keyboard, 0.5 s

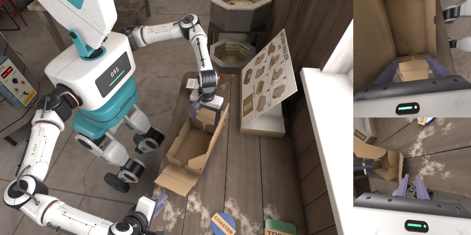R -111 791 236, 29 76 58, -35 64 -68, 24. L 72 789 590, -1 100 0, -89 -1 45, 98. Base. Camera 1634, -6 79 62, 100 7 0

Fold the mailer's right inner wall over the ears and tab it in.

R> d25 r15 w46 l1 z40
